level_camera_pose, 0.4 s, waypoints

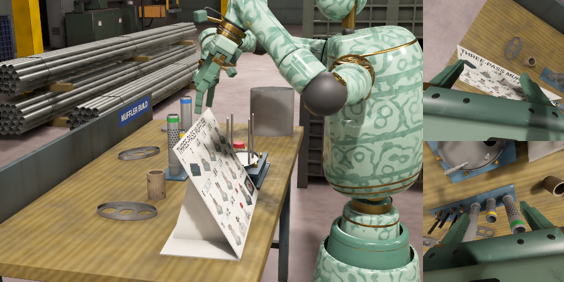R -29 369 1696, -15 99 4, -31 0 -95, 99. L -27 214 1251, -52 85 -4, -8 0 100, 110. Base. Camera 602, 0 28 96, 100 1 0
R493592674485599504469500405099 L493554563448585496492500600110 B500500500

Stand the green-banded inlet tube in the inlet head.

R468589669476597509465500406099
